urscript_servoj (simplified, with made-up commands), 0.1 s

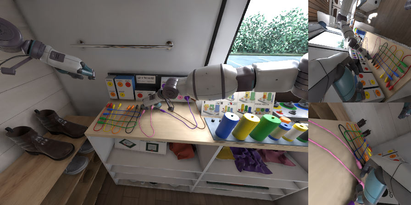R joints 137 33 -116 100 81 -26 -21, 820 17 4, 46 -4 -89, 8 100 0, 14, tips 25 34 133, 26 83 135, 9 54 93. L joints 129 74 -77 106 116 -57 -79, 756 336 255, 65 -6 -76, 8 100 0, 14, tips 24 -34 133, 26 -83 135, 9 -54 93. Torso joints 288. Base. Head 0 35. Camera 263 0 454, 81 0 -58, 0 -100 0
right: servoj([2.3971, 0.5768, -2.0233, 1.7432, 1.4213, -0.4486, -0.3580])
right: rq_move(226)
right: set_thumb([0.025, 0.034, 0.133])
right: set_index([0.026, 0.083, 0.135])
right: set_middle([0.009, 0.054, 0.093])
left: servoj([2.2568, 1.2888, -1.3380, 1.8439, 2.0236, -0.9918, -1.3854])
left: rq_move(225)
left: set_thumb([0.024, -0.034, 0.133])
left: set_index([0.026, -0.083, 0.135])
left: set_middle([0.009, -0.054, 0.093])
set_torso([0.288])
set_base([0.000, 0.000, 0.0000])
set_head([-0.0017, 0.6194])

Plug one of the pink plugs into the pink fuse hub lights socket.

right: servoj([2.3694, 0.5617, -1.9899, 1.6565, 1.7097, -0.5100, -0.5851])
right: set_thumb([0.024, 0.034, 0.133])
right: set_index([0.026, 0.083, 0.136])
left: servoj([2.2553, 1.2865, -1.3391, 1.8416, 2.0230, -0.9911, -1.3862])
set_base([0.000, 0.000, 0.0004])
